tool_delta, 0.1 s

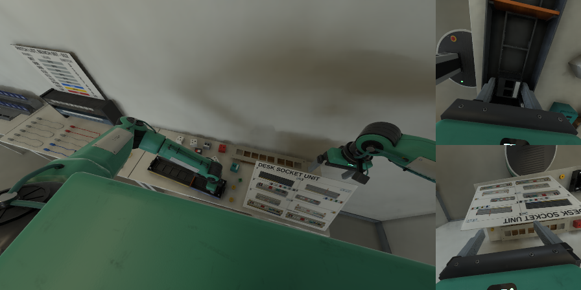R 417 513 229, 0 100 -1, -97 0 24, 110. L -18 823 281, 1 100 0, 36 0 93, 58. Base. Head 14 55. Camera 856, 0 82 57, 100 0 0

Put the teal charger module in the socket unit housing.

R500500500500500500500 L500500496 B500500500
